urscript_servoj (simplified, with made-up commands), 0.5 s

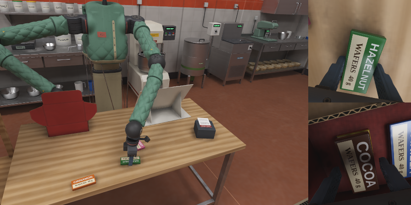R joints 81 64 -123 118 58 -54 64, 576 -372 38, 9 0 -100, -4 100 0, 66. L joints 75 6 -110 40 101 -61 -65, 985 7 16, -1 -9 -100, 99 -16 0, 49. Torso joints 852. Base. Camera 1794 -157 841, -83 29 -48, 30 95 6
right: servoj([1.4148, 1.1183, -2.1471, 2.0509, 1.0127, -0.9456, 1.1141])
right: rq_move(101)
left: servoj([1.3012, 0.1020, -1.9207, 0.7056, 1.7624, -1.0725, -1.1406])
left: rq_move(141)
set_torso([0.852])
set_base([0.000, 0.000, 0.0000])

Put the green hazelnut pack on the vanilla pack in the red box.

right: servoj([1.5718, 1.2385, -2.1167, 2.1741, 1.1583, -1.0618, 0.8928])
right: rq_move(115)
left: servoj([1.4542, 0.2571, -1.9767, 1.1452, 1.6990, -1.0598, -0.7004])
left: rq_move(153)
set_torso([0.851])
set_base([0.000, 0.000, -0.0002])
